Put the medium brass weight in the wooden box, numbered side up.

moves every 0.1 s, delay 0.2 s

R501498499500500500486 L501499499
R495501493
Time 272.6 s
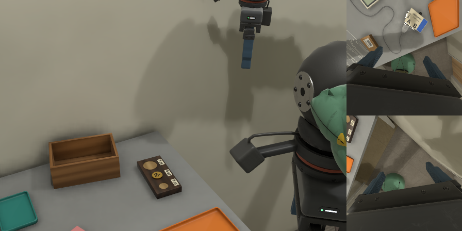C532 R544600482500600500518500598110e663561524 L538598335500600500518500598110e574559214

R486505484500500500472
R476510474
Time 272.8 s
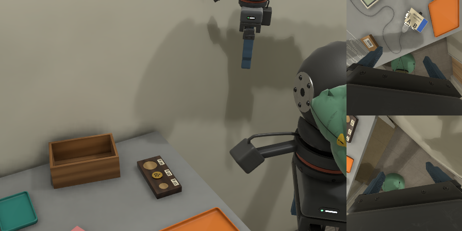C532 R544600481500600500518500598110e663561524 L538598335500600500518500598110e574559214

R468513467501500501480
R466514465 L501499498
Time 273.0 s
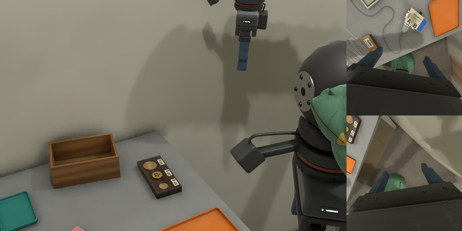C532 R540601478500600500518500598082e660561523 L538598335500600500518500598110e574559214

R465515463500500501487e456502476
R466514464e456503474 L501498499
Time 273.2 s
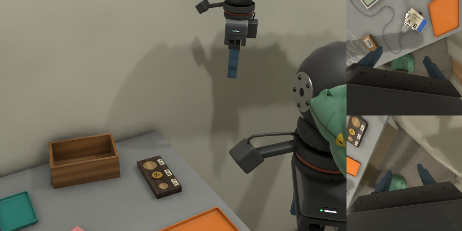C532 R533605471500600500518500598068e653562519 L538598335500600500519500598110e574559214

R465515463500500501486e456504472
R466516465e458505471
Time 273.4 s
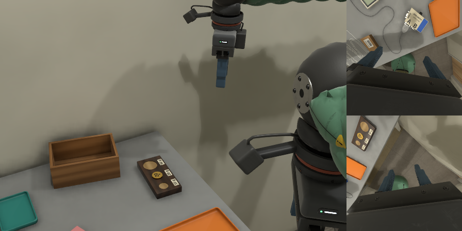C532 R524609462500600500518500598054e641562513 L538598335500600500519500598110e574559214

R466515465e458506469
R466517464500500502500
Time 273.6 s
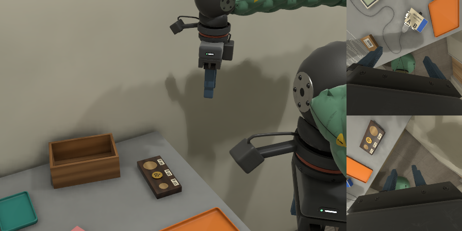C532 R519612456500600500519500598040e637562510 L538598335500600500518500598110e574559214

R467519465
R468523467
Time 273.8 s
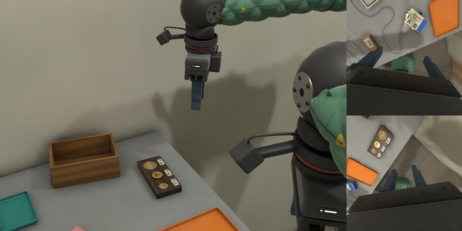C532 R510616447499600500519500598040e626563502 L538598334500600500518500598110e574559214

R469526469
R473530473
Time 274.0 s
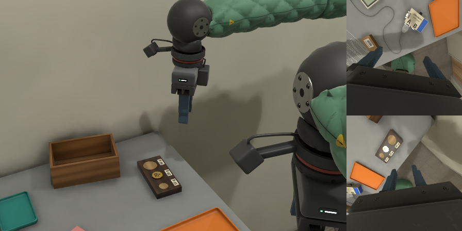C532 R503621440498600500519500598040e618565495 L538598334500600500518500598110e574559214

R478532477
R485529484501500501500
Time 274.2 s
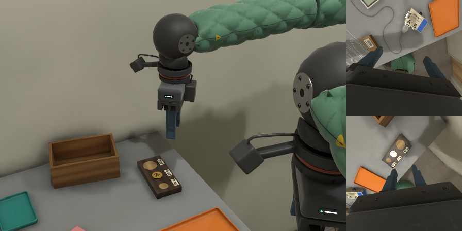C532 R498626436498600500519500598040e615567492 L538598334500600500518500598110e574559214

R491522489501500502500
R496514495
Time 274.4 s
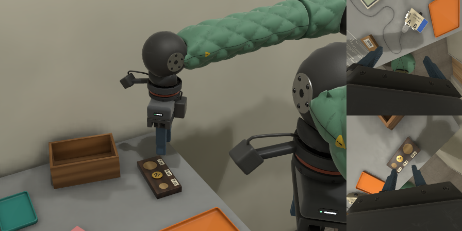C532 R493635430498600501519500598040e609572486 L538598334500600500519500598110e574559214

R498507497
R499502499
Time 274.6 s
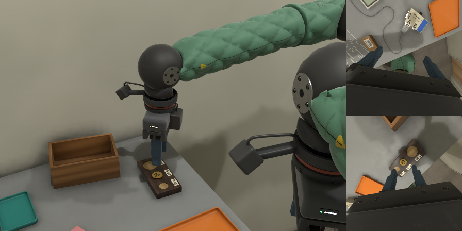C532 R491638429497600501519499598040e608573485 L538598334500600500519500598110e574559214

hold
R501499500
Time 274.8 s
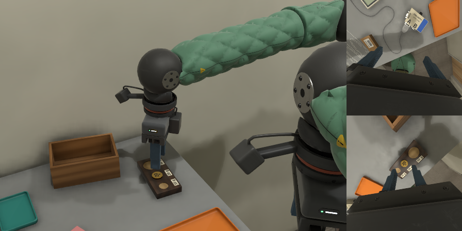C532 R491639429497600501519500598040e607574484 L538598334500600500518500598110e574559214

hold
hold
hold
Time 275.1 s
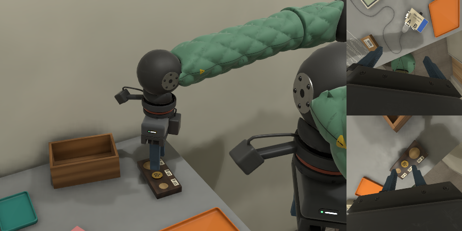C532 R491639429497600501519500598040e607574484 L538598334500600500518500598110e574559214

R502498500
R503497500
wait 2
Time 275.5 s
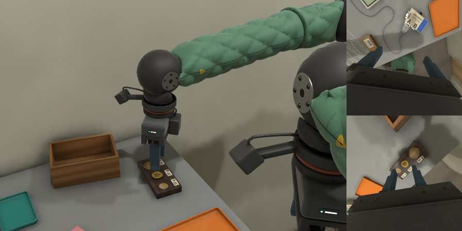C532 R491639429497600501519500598040e607574484 L538598334500600500518500598110e574559214

hold
R500508502
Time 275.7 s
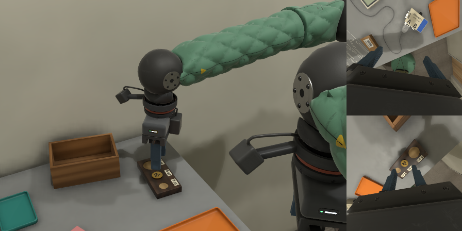C532 R491639429497600501519500598040e607574484 L538598334500600500519500598110e574559214

R499518503
R499524502
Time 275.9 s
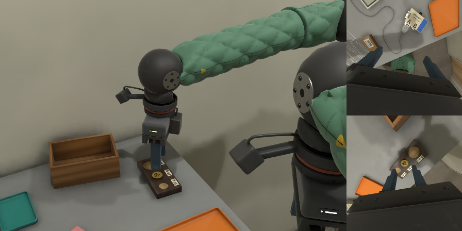C532 R491639429497600501519500598040e607574484 L538598334500600500519500598110e574559214

R500521501e493514492
R501515500e495509493
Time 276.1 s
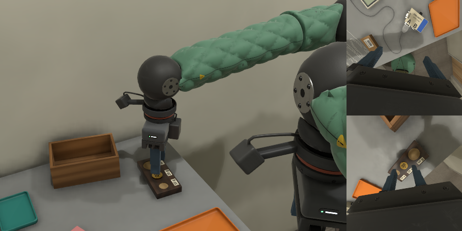C532 R491644430497600501519500598040e607576484 L538598334500600500518500598110e574559214

R501509500 L502498500
hold
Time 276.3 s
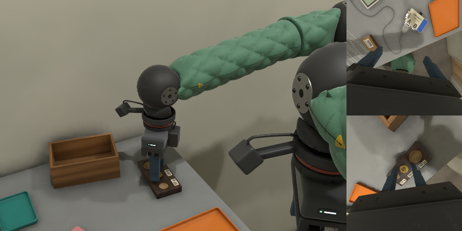C532 R491648430497600501519500598040e607578484 L538598334500600500519500598110e574559214

R501501500
hold
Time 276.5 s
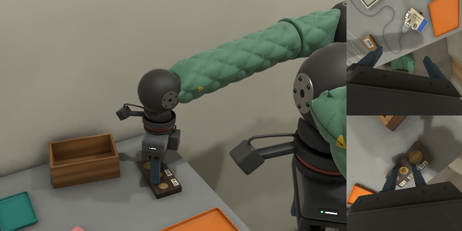C532 R491650430497600501519500598040e607578484 L538598334500600500519500598110e574559214

hold
R501501500500500500460
hold
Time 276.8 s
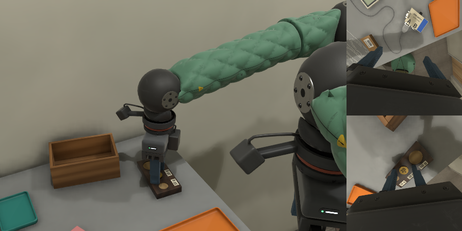C532 R491650430497600501519500598040e607578484 L538598334500600500518500598110e574559214

hold
hold
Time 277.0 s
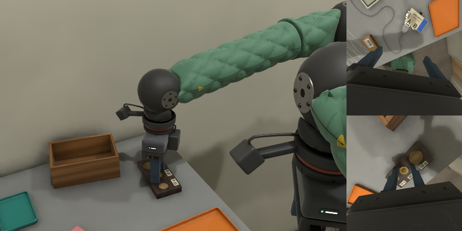C532 R491650429497600501519500598026e607578484 L538598334500600500518500598110e574559214

R501500501
R501495501
R501489501
R499478501
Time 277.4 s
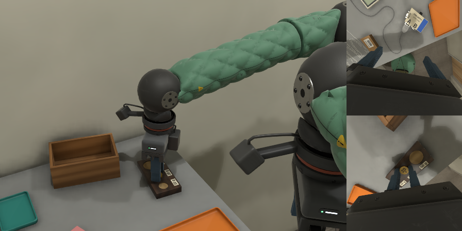C532 R491650429497600501519500598023e607578484 L538598334500600500518500598110e574559214

R496469502
R487463505
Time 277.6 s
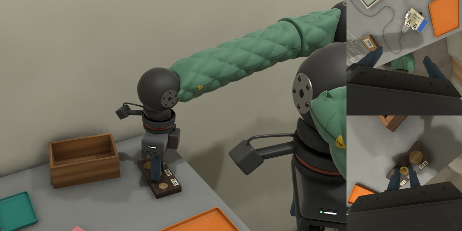C532 R491648430497600501519500598023e607577484 L538598334500600500518500598110e574559214

R477464508
R467474511
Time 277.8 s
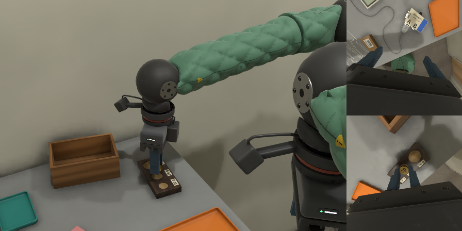C532 R490643430497600501519500598023e607575484 L538598334500600500519500598110e574559214

R460483513
R456492515
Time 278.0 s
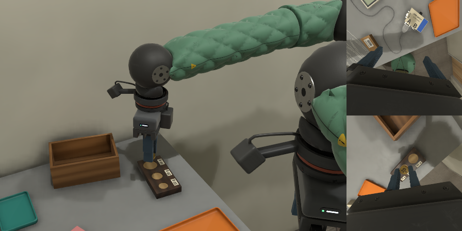C532 R484634432497600500519500598023e602572478 L538598334500600500518500598110e574559214

R457497515
R464500513
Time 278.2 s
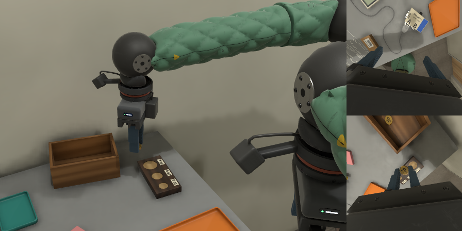C532 R475632435498600500519500598023e597572469 L538598334500600500519500598110e574559214

R474500510
R483499508
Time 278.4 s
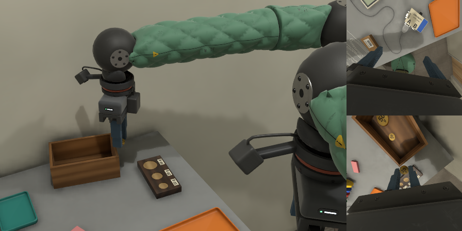C532 R467632437498600500519500598023e594573464 L538598334500600500519500598110e574559214

R490499506
R496500503
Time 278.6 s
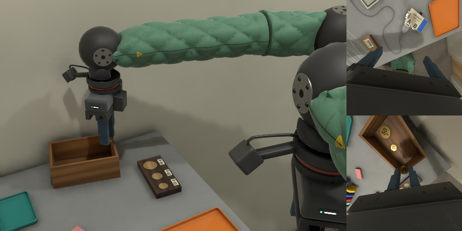C532 R461632439497600500519500598023e590574456 L538598334500600500519500598110e574559214

R500500501
hold
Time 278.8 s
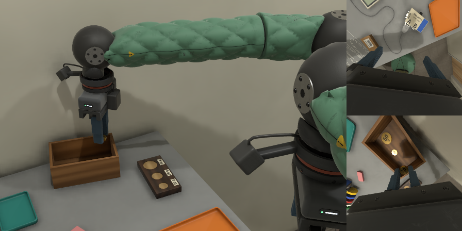C532 R458632441497600501519500598023e587574450 L538598334500600500518500598110e574559214

hold
R502509501
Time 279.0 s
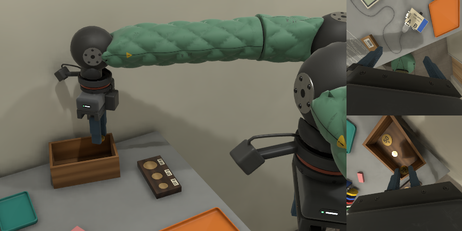C532 R458632441497600501519500598023e587574450 L538598334500600500518500598110e574559214

R501520501
R501533501
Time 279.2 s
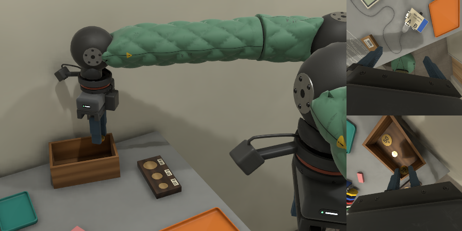C532 R457632441497600501519500598023e587575450 L538598334500600500518500598110e574559214

R501536500
R502532500
